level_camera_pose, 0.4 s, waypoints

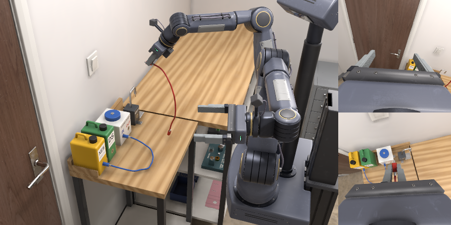R -78 716 1426, -52 81 26, 46 1 89, 13. L 84 607 841, -99 7 15, 14 -9 99, 110. Base. Camera 1103, 0 56 83, 100 0 0
R481679606448581526546501589013 L521652460401507515514491599110 B500500500

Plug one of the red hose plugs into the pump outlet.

R476680605447581523541501591000
